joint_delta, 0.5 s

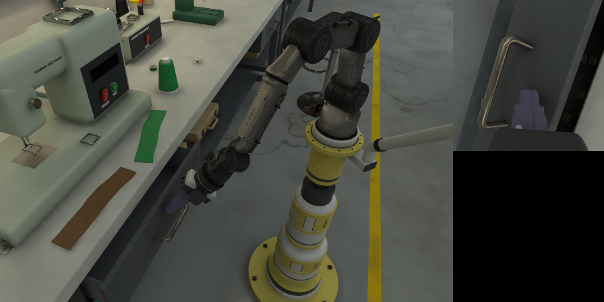R joints -14 12 61 73 -88 26 32, 539 23 99, 58 -31 -75, 67 -35 66, 0. Camera 658 571 771, -34 -67 -65, -90 43 2

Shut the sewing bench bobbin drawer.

R557560454459500472446501
